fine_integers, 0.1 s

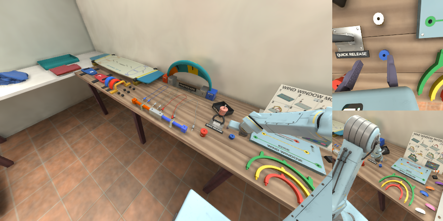R 591 119 900, 42 6 -90, 14 -99 0, 59. Base. Camera 6 234 1460, 58 44 -69, 60 -80 0
59084,11885,89975,-30296,-2061,-6805,5936,0,0,0

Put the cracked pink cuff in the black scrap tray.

59315,12218,94962,-30311,-1819,-7195,5936,1,2,0
